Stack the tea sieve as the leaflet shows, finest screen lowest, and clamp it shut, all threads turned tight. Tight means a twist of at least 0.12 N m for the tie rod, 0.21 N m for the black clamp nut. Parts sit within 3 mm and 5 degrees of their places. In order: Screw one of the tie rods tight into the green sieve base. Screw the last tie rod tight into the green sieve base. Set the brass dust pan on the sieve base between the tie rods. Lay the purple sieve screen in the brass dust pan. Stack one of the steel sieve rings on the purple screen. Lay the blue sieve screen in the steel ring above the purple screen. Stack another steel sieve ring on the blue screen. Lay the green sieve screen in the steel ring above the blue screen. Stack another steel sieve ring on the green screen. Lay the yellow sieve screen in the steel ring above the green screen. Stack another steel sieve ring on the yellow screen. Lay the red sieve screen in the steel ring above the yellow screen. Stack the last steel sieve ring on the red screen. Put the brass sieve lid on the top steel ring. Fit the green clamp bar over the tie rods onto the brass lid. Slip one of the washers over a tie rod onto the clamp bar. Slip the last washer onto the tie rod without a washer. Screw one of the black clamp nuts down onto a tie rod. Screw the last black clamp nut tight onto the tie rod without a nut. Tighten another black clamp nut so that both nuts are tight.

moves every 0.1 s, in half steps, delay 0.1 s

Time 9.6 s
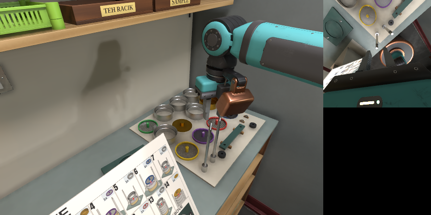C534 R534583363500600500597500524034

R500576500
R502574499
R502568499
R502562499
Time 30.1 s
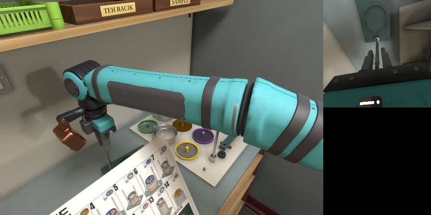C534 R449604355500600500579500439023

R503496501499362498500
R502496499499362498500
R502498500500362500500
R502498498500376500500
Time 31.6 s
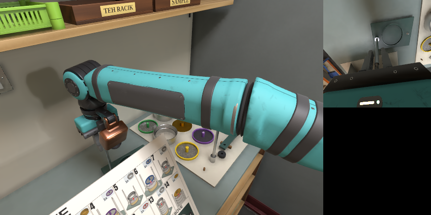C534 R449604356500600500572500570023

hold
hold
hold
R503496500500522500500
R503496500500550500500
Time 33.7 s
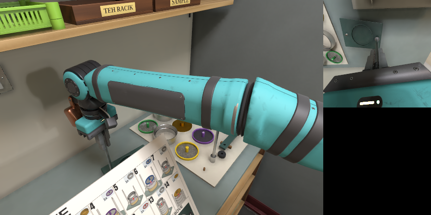C534 R449604355500600500438500421010

R504498499500638500500
R503498499500640500500
R503498499500640500500
R504498499500640500500
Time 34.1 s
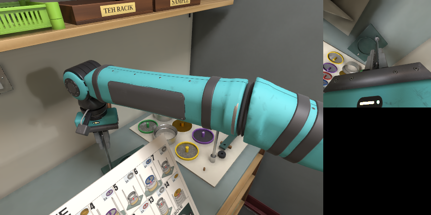C534 R449604355500600500400500492010

R504498500500638500500
R504498499500638500500
R504498498500638500500
R504498499500640500500
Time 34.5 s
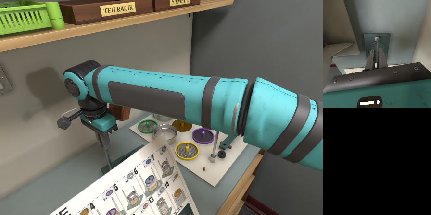C534 R449604355500600500427500568010

R503498500500640500500
R503498499500628500500
R503498499500610500500
R504498498500576500500
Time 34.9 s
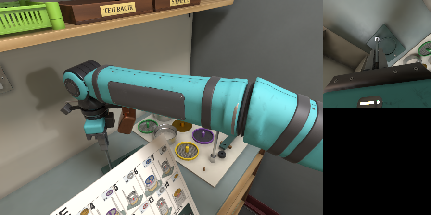C534 R449604355500600500497500600010

R504498500500542500500
hold
hold
hold
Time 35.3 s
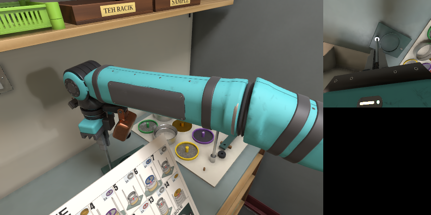C534 R449604355500600500523500597010

R504498499500494500513
R504498499500472500500
R502496500500442500500
R502496500500406500500
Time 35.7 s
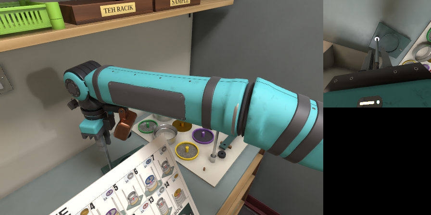C534 R449604355500600500515500599023

R502496500500382500500
R502498498500366500500
R502496499500362500500
R503496499500360500500
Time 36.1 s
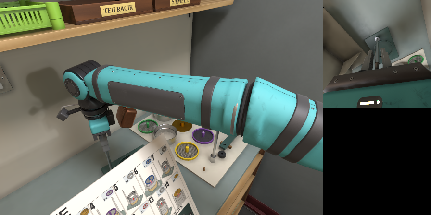C534 R449604355500600500449500586023

R503496500500362500500
R503498500500362500500
R503498498501362502500
R504498499501360502500
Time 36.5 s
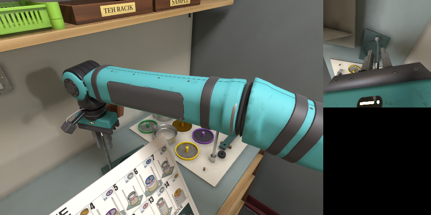C534 R449604355501600500402501521023

R504496500500360502500
R502496500500360500500
R502496501500362500500
R503496499500362500500
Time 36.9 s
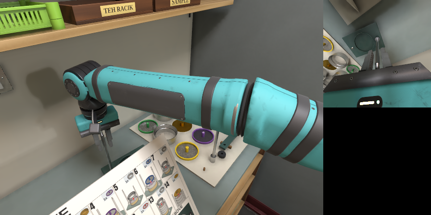C534 R449604355500600500419501441023

R504496498499362501500
R504498499498362501500
R502498499498362501500
R502498500500360500500
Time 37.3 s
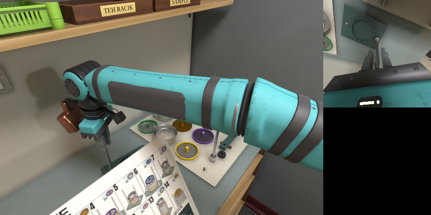C534 R449604355500600500488500401023

R502496500500360500500
R502496500500360500500
R503496499500362500500
R503498500500362500500
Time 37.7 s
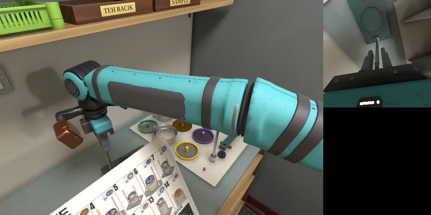C534 R449604355500600500565500424023

R504498499500362500500
R503496501500362500500
R502496499499360498500
R502496500500362498500
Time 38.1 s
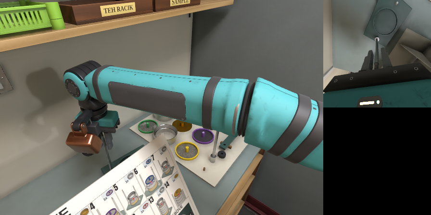C534 R449604355500600500600500496023

R502498498500376500500
R502498499500396500500
R503496499500430500500
hold
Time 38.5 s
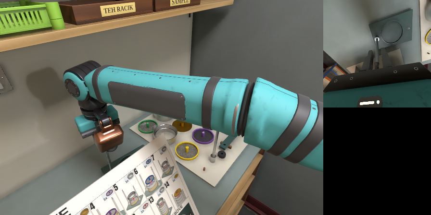C534 R449604355500600500578500563023

R503496500500488500500
hold
hold
hold
R503498500500502500477
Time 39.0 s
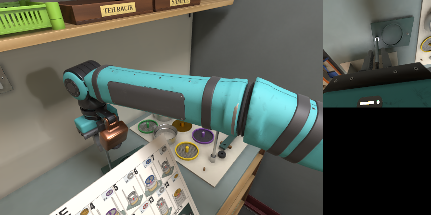C534 R449604355500600500571500570023

hold
hold
hold
R503498500500504500500
R503498500500528500500
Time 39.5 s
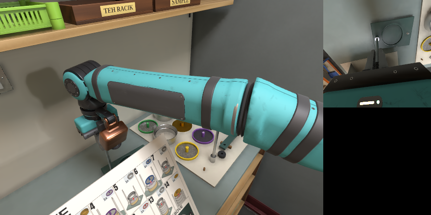C534 R449604355500600500572500570010

R503498500500558500500
R503498500500594500500
R503498500500618500500
R503498499500632500500
